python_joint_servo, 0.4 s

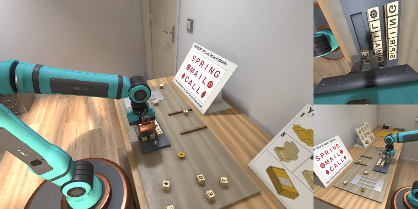R joints -9 -24 130 0 74 85, 397 54 869, 0 0 -100, 97 24 0, 19. Camera 424 -503 1419, 6 81 -58, 100 -9 -2
arm.servo_j([-0.161, -0.418, 2.271, 0.000, 1.288, 1.490])
arm.gripper.move(0.019)

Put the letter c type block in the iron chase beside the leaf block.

arm.servo_j([-0.160, -0.419, 2.273, 0.000, 1.286, 1.488])
arm.gripper.move(0.034)
